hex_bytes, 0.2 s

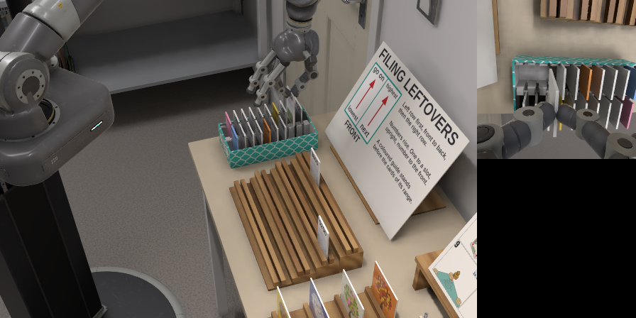R 84 972 1347, -10 99 -3, -96 -11 -27, 0, tips 0 -13 175, 30 95 176, 0 9 178, -30 95 176. Base. Camera 1946, -3 67 75, 100 5 0

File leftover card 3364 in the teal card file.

7F47EF91F800800800FFB800800800800800800800800800800800800800800800
